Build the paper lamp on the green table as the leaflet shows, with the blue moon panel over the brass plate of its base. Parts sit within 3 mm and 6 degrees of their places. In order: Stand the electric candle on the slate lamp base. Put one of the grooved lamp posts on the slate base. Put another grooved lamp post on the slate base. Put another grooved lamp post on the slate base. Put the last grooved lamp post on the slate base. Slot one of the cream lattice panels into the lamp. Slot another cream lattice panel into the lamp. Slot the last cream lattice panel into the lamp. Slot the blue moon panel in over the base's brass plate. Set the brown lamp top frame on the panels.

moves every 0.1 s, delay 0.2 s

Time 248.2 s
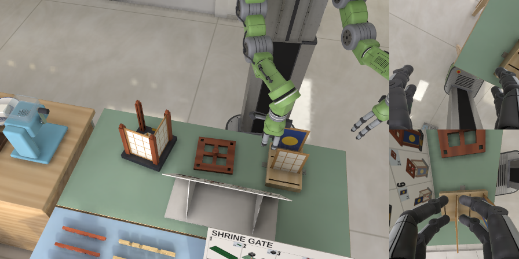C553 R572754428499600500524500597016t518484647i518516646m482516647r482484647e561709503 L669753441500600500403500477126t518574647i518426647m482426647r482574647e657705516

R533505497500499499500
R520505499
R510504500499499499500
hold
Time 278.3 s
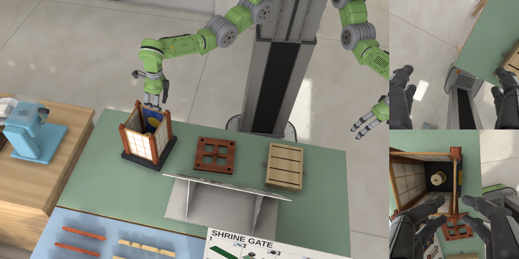C553 R468748468499600497534503594025t518479647i518520646m482521647r482479647e528700517 L669752441500600500403500477126t518574647i518426647m482426647r482574647e657705516

R549521482501494499500
R546529484501495499500
R543536485500495499500
R541541486500495499500
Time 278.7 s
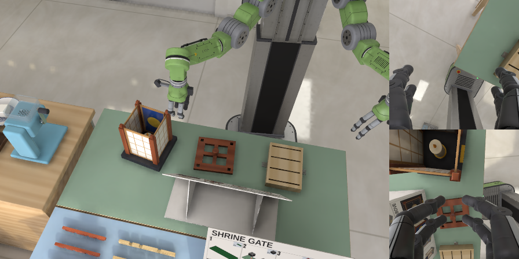C553 R489751460499600499526502597026t518479647i518520646m482521647r482479647e539704519 L669753441500600500403500477126t518574647i518426647m482426647r482574647e657705516

R540544486500495500500
R538544486500496500500
R535544487500497500500
R531542488499498500500
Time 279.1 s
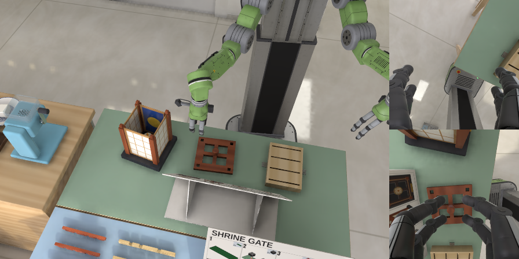C553 R510771453499600500518500598026t518479647i518521646m482521647r482479647e547714521 L669753441500600500403500477126t518574647i518426647m482426647r482574647e657705516

R524536491
R517529494
R510519497
R505510498
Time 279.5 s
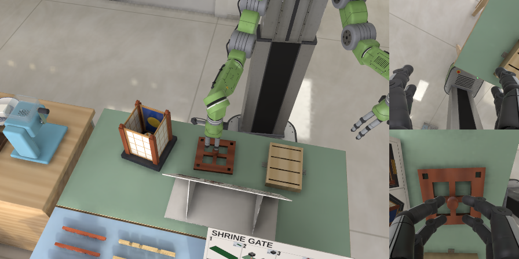C553 R521787448499600501515499599026t518479647i518521646m482521647r482479647e549718520 L669753441500600500403500477126t518574647i518426647m482426647r482574647e657705516

R502505500
hold
hold
hold
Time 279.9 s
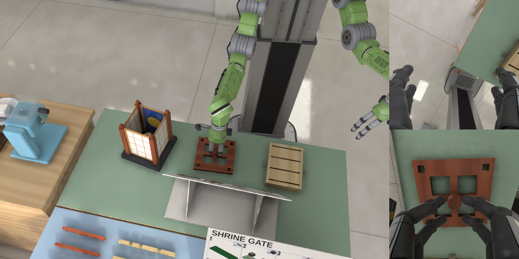C553 R524793447499600500515500599026t518479647i518521646m482521647r482479647e549720519 L669753441500600500403500477126t518574647i518426647m482426647r482574647e657705516

hold
hold
R499499501
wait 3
R500504501500499499500
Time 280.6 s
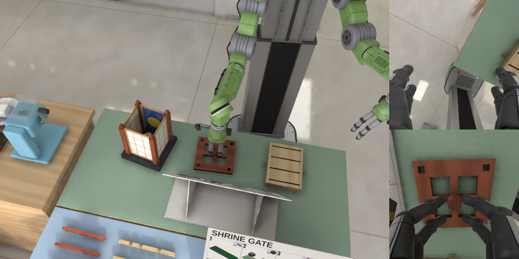C553 R524793447499600500515500599026t518479647i518521646m482521647r482479647e549720520 L669753441500600500403500477126t518574647i518426647m482426647r482574647e657705516

R500508501
R500514501
R500518502t500503500i500498500m500497500r500504500
R500515502t500505500i500496500m500495500r500506500
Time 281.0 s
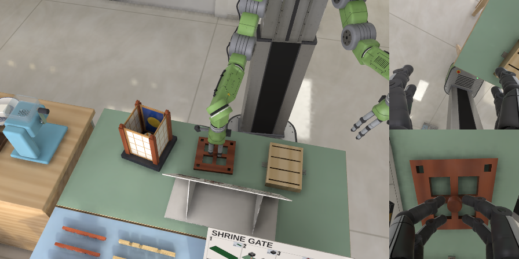C553 R524796447500600500515500599026t518479647i518521646m482521647r482479647e549720519 L669753441500600500403500477126t518574647i518426647m482426647r482574647e657705516

R500510501500500500500m500495500
R500505501t500505500i500496500m500494500r500506500
Rt500505500i500496500m500494500r500506500
Rt500505500i500496500m500494500r500506500
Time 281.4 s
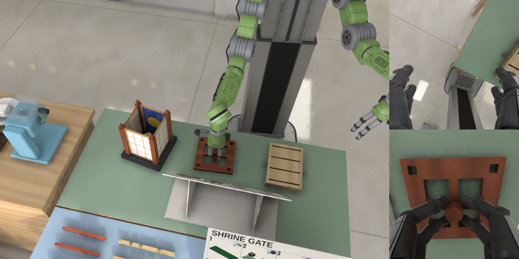C553 R524802447501600501515499599018t518484646i518517646m482517647r482484647e549722518 L669753441500600500403500477126t518574647i518426647m482426647r482574647e657705516

Rt500505500i500496500m500494499r500506499
Rt500505500i500496500m500494499r500506499
Rt500505500i500496500m500494500r500506500
Rt500505500i500496500r500505500
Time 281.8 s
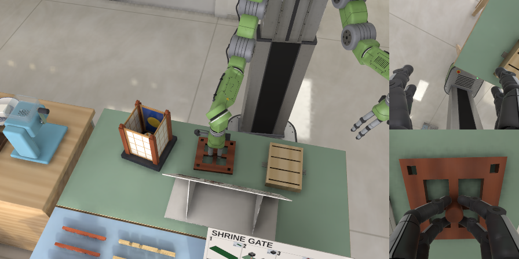C553 R524802447500600500514500599007t518490647i518513646m482510647r482490647e549722518 L669753441500600500403500477126t518574647i518426647m482426647r482574647e657705516

Rt500505500i500495500m500495500
Ri500495500
Ri500494500
R500499501t500506498i500494498m500492497r500507497
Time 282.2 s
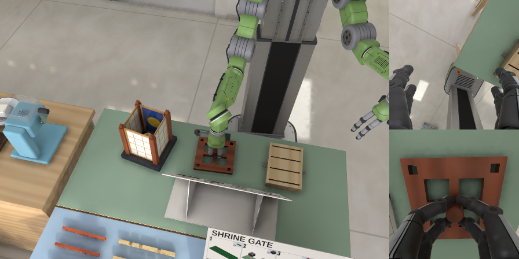C553 R524802447500600500514500599001t519493648i518510647m482508648r482493648e549722518 L669753441500600500403500477126t518574647i518426647m482426647r482574647e657705516

R500495501t500509496i500489495m500486494r500513494
R500489501t499511494i500486493m500483492r500516492
R500480500t499511494i500486493r500516492
R500475501t499512494i500483491m500481490r500519490
R500478501t499514493i500479489m500478488r500522488
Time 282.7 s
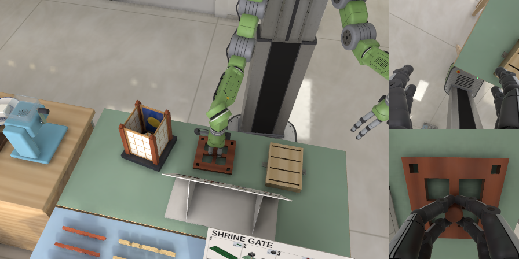C553 R523800447500600500514500599000t520496647i518508647m482506648r482494647e549721519 L669753441500600500403500477126t518574647i518426647m482426647r482574647e657705516

R501485501r500523488
R500492500i500480489m500478488r500522488
R500497500t499513493i500481490m500479488r500521489
hold
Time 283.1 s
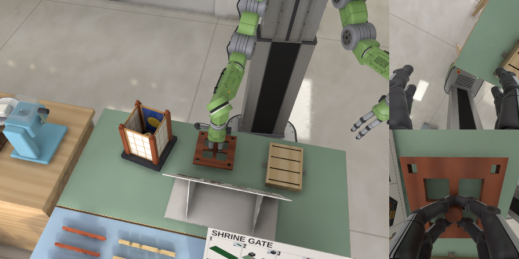C553 R524791447500600500514500599000t520497646i518507647m482505647r482495647e549720520 L669753441500600500403500477126t518574647i518426647m482426647r482574647e657705516

hold
R498495501i500480489m500478488r500522488
R496489500
R492481498500501500500
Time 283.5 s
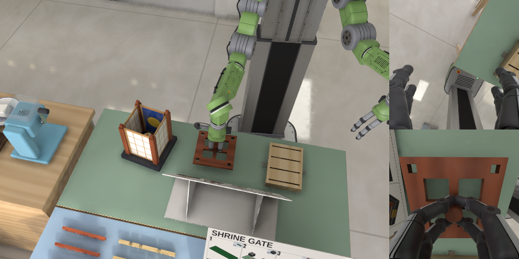C553 R523790447500600500514499599000t520497646i518508647m482505647r482495647e549719519 L669753441500600500403500477126t518574647i518426647m482426647r482574647e657705516

R486473497500502500500
R480464496500503500500e492484490 Le500501499
R476456494500503500500
R474451493500503499500
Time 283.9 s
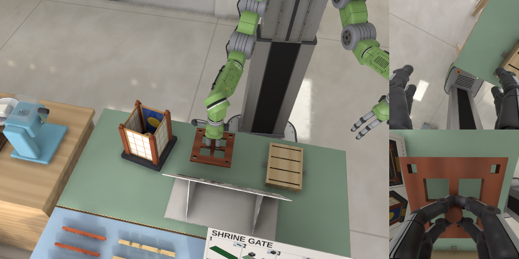C553 R520783446500600500516500599000t520497646i518507646m482505647r482495647e548717518 L669753441500600500403500477126t518574647i518426647m482426647r482574647e657705516

R472449493500504499500
R471448493500504500500
R469450495501503500500
R466455499501504500500
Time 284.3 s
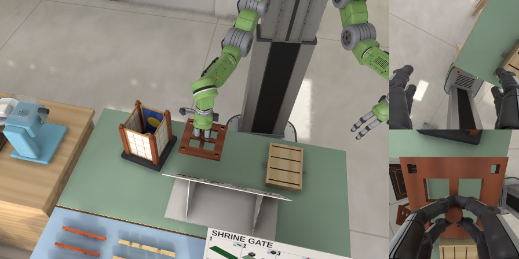C553 R507760443501600499522500598000t520497646i518507646m482505647r482495647e541706510 L669753441500600500403500477126t518574647i518426647m482426647r482574647e657705516

R463462503500504500500
R458472509500503500500
R454482514500503500500
R451493518500504500500
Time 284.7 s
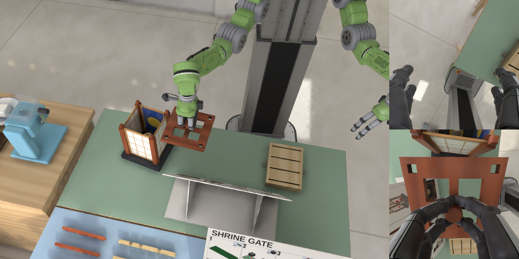C553 R494744442502600500527500596000t520497646i518507646m482505647r482495647e534698505 L669753441500600500403500477126t518574647i518426647m482426647r482574647e657705516

R449501520500504500500
R451506521500504500500
R455508520500503501500
R464508517500502501500
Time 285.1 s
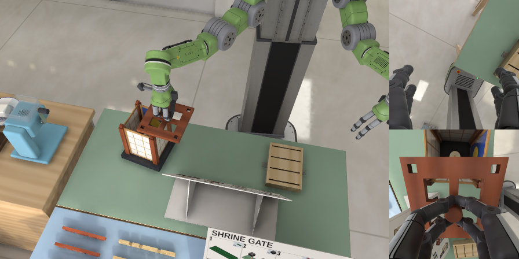C553 R472740449503600500532499595000t520497646i518507646m482505647r482495647e523693504 L669753441500600499403500477126t518574647i518426647m482426647r482574647e657705516

R473506513500502501500
R484504508
R493502504
R498501502
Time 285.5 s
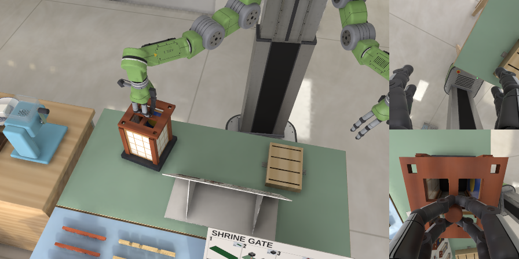C553 R454744456503600500536498593000t520497646i518507646m482505647r482495647e512691504 L669752441500600499403500477126t518574647i518426647m482426647r482574647e657705516

hold
hold
hold
hold
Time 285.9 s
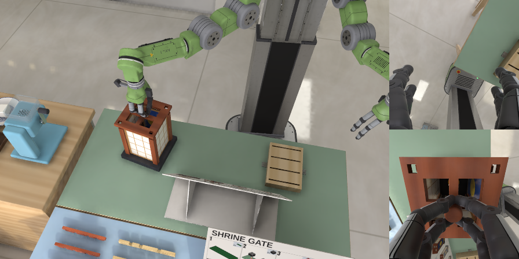C553 R453745457503600500536499593000t520497646i518507646m482505647r482495647e511691504 L669753441500600500403500477126t518574647i518426647m482426647r482574647e657705516

R502498501
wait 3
R502499502499501500500
R502501502
R502504502
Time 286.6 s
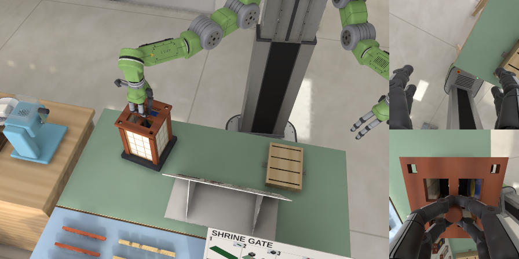C553 R453745457502600500536499593000t520497646i518507646m482505647r482495647e512692504 L669753441500600500403500477126t518574647i518426647m482426647r482574647e657705516

R502507502
R502508501
R501507501
R501506501499500501500
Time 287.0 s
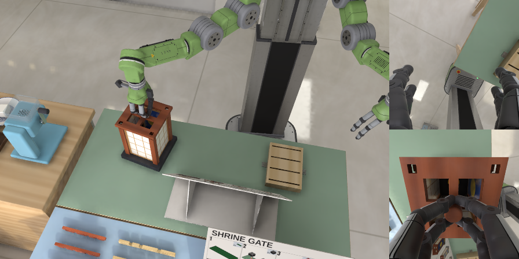C553 R453748457503600499537500593000t520497646i518507646m482505647r482495647e512694505 L669752441500600500403500477126t518574647i518426647m482426647r482574647e657705516

R501504501
hold
Rt499514493
hold
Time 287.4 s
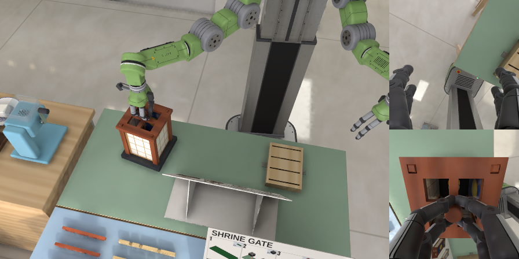C553 R453751457502600499537500593000t520497646i518507646m482505647r482495647e513695505 L669753441500600500403500477126t518574647i518426647m482426647r482574647e657705516

hold
R501500501t499511494i500483491m500481490r500519490
Rt499499498i500495496m500495495r500505496
Rt499487500i500508499m500510499r500490499
Rt499485501i500513501m500515500r500485500
Rt499482501i500513501r500483500
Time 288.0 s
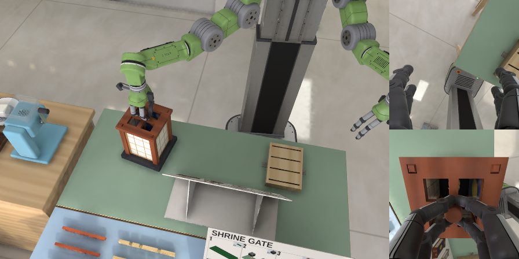C553 R453751457502600499537501593000t520495646i518508646m482506646r482494646e513695505 L669753441500600500403500477126t518574647i518426647m482426647r482574647e657705516

Rt498486501i500509501r500486501
Rt499492500m500504500
Rt499500500r500499500
Rt500503500r500503500
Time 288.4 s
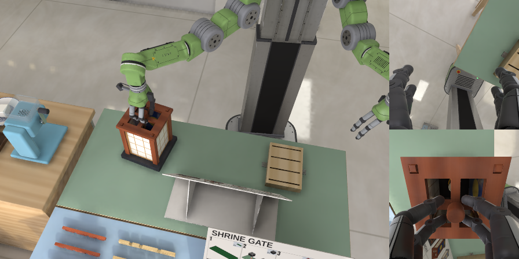C553 R453751457502600499537501593030t518475646i518521646m482520647r482476647e513695505 L669753441500600500403500477126t518574647i518426647m482426647r482574647e657705516

hold
Rt501502500
hold
hold
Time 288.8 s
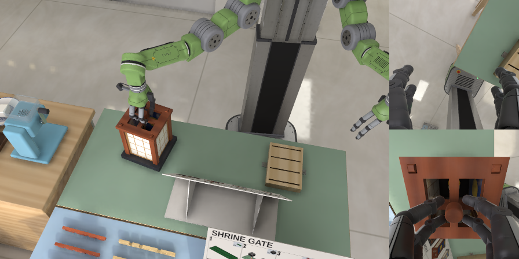C553 R453751457502600499537501593027t518478646i518521646m482521647r482478647e513695505 L669752441500600500403500477126t518574647i518426647m482426647r482574647e657705516

hold
R501495501
R502490501
R504484503
R506479505
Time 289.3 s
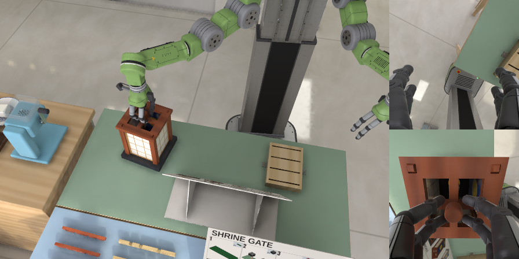C553 R453750457502600499537501593027t519479646i518521646m482521647r482479646e513695505 L669753441500600500403500477126t518574647i518426647m482426647r482574647e657705516

R512477510
R520479516
R528485523
R534491528501500500500
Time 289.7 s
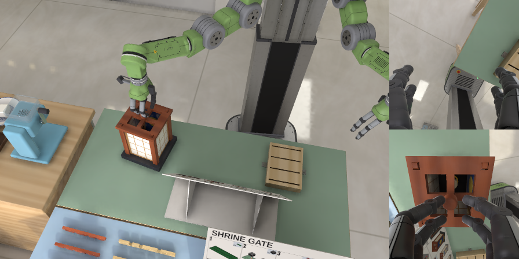C553 R456742459502600498537501593027t519479646i518521646m482521647r482479647e515693507 L669753441500600500403500477126t518574647i518426647m482426647r482574647e657705516

R539498531
R540502532501500500500
R534503528502500500500
R527502522e524508517
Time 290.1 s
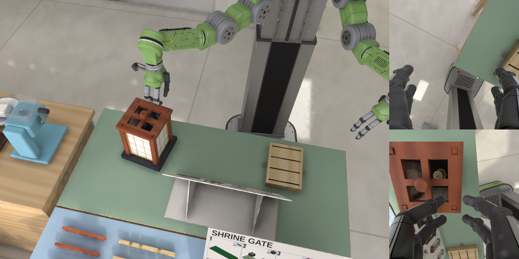C553 R469738470500600498537502593027t519479646i518521646m482521647r482479647e528695517 L669752441500600500403500477126t518574647i518426647m482426647r482574647e657705516

R519502515e515509511 Le500497500
R511502509501500499500
R504501504
hold
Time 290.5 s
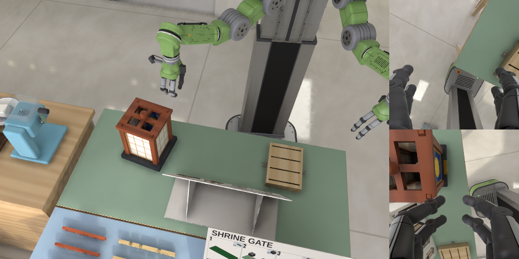C553 R481739480499600499537501593027t519479646i518521646m482521647r482479647e539700526 L669753441500600500403500477126t518574647i518426647m482426647r482574647e657705516

R501500502
hold
hold
hold
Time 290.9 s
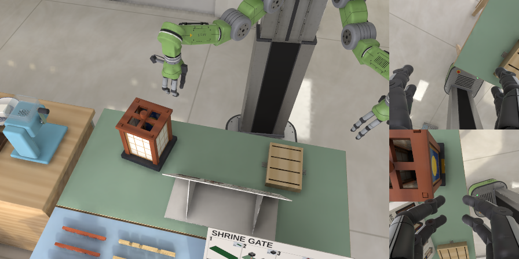C553 R482740481500600500537500593027t519479646i518521646m482521647r482479647e540700526 L669753441500600500403500477126t518574647i518426647m482426647r482574647e657705516

hold
hold
hold
hold
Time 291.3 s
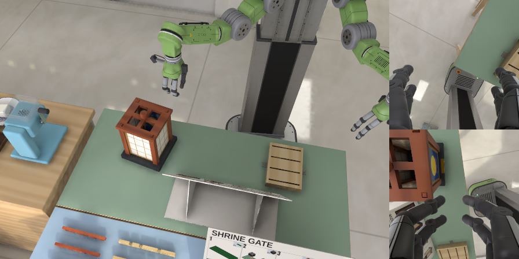C553 R482740481500600500537500593027t519479646i518521646m482521647r482479647e540700526 L669753441500600500403500477126t518574647i518426647m482426647r482574647e657705516

hold
hold
hold
hold
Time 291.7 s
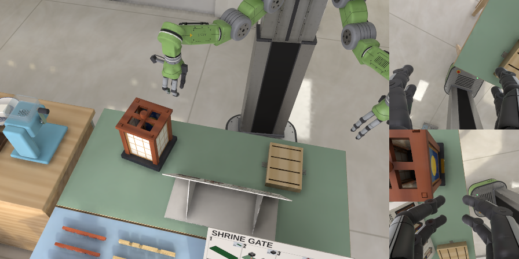C553 R482740481500600500537500593027t519479646i518521646m482521647r482479647e540700526 L669753441500600500403500477126t518574647i518426647m482426647r482574647e657705516

done
